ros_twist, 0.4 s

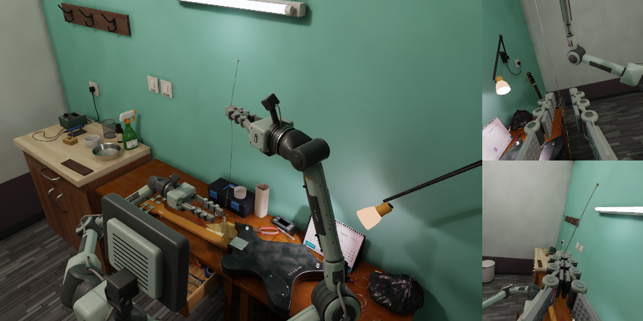R 428 -28 1466, 26 97 0, 97 -26 0, 0. L 431 42 1112, 0 -100 -1, -100 0 0, 26. Camera -167 -493 1788, 69 51 -52, 60 -80 3

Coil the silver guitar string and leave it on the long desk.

right_twist: {linear: {x: 0.000, y: 0.000, z: 0.000}, angular: {x: 0.00, y: 0.00, z: 0.00}}
right_gripper: {position: 0.000}
left_twist: {linear: {x: 0.017, y: -0.057, z: 0.003}, angular: {x: 0.21, y: 0.01, z: 0.00}}
left_gripper: {position: 0.026}
